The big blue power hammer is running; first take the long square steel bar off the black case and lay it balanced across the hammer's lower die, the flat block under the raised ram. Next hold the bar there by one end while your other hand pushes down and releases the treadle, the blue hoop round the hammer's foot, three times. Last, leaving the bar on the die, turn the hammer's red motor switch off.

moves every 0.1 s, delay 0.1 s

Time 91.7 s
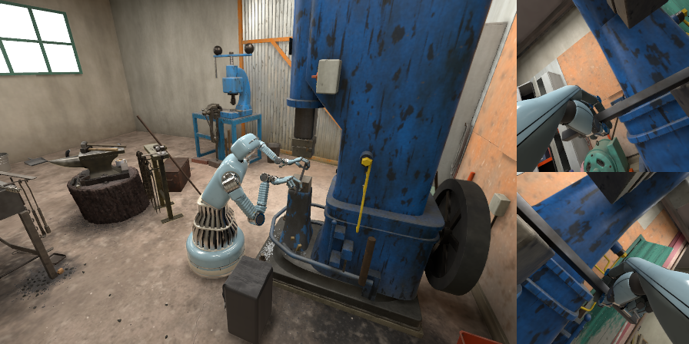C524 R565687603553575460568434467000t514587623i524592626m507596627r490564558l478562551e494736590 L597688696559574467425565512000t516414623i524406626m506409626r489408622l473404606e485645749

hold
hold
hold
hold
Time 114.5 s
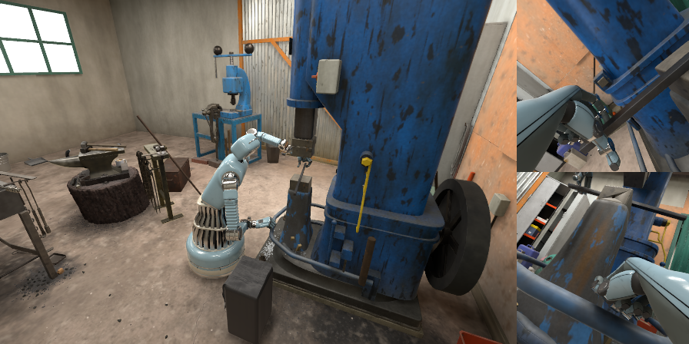C524 R531783632562576520578438492000t543603600i517570561m505562570r490558562l478557557e459743558 L594683699517599502406515530052t516467627i526397628m507399628r491437572l479439563e484631743

Ri499498502 Li500505500
Ri500501499 Li500505500
Li500505500
Ri500499501 Lt500499500i500501499m500502499r500500499l501500499
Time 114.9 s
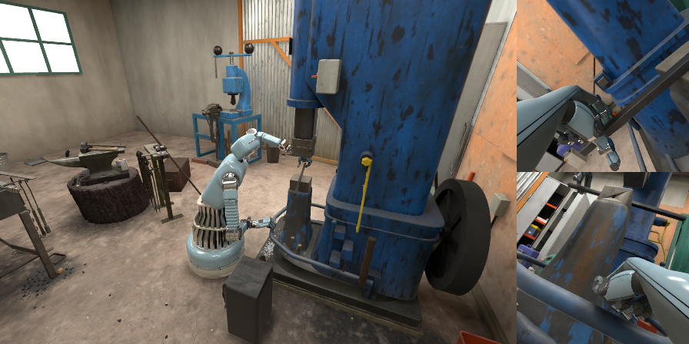C524 R531783632562576520578438492000t543603600i517571561m505562570r490558562l478557557e459743558 L594683699517599502406515530050t516467627i526403628m507397628r491437572l479439563e484631743

Lt500496501i499501499m500504499r499500496l501500497
Lt500492501i499502498m500506498l501500496
Lt500490502i499505499m500507499r500500496
Lt500491502i499506499m500506499r500500496l501500496
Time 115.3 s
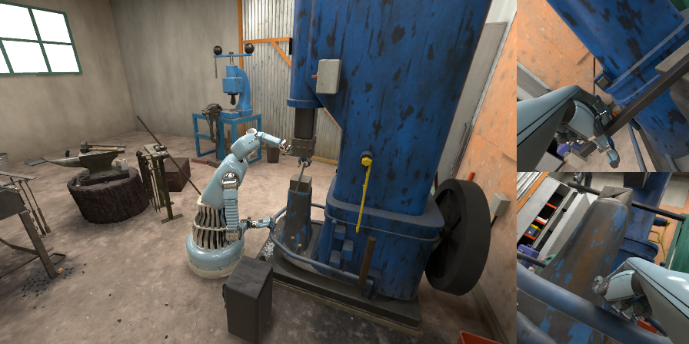C524 R531783632562576520578438492000t543603600i517570562m505562570r490558562l478557557e459743558 L594683699517599502406515530039t516460628i525405626m507403626r490437568l479439560e484631743

Lt500492501i499507499m500506499r500500496
Ri500501499 Lt500493500i499506499m500505499r499500496l501500497
Rt499500499i499500501 Lm500504500r499500496l500500497
Ri499499501 Lt500495500i499505500m500504500l500500497
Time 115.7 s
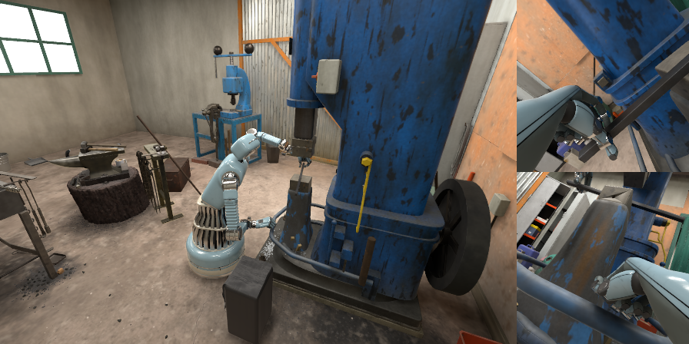C524 R531783632562576520578438492000t543603600i517571561m505562570r490558562l478557557e459743558 L594683699517599502406515530024t517451629i524412625m507410625r491438564l479438556e484631743

Lt500495500i499505500m500505500r500500496l500500497
Lt500495500l500499497
Lm499503500r500499497l500499497
Ri500501499 Lt500496500m499503500
